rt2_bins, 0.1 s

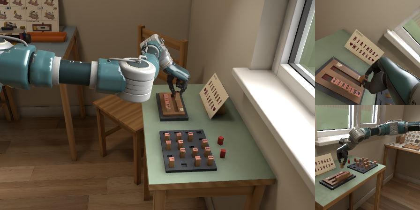R 675 -233 102, 0 0 -100, 76 -65 0, 4, tips 15 33 124, 16 59 125, 7 45 62, -10 42 56, -22 42 51. Base. Camera -125 -894 687, 61 59 -53, 71 -71 3

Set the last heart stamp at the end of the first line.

0 134 144 128 128 128 128 255 128 128 128 128 128 128 128 128 128 128 129 127 128 128 128 128 128 128
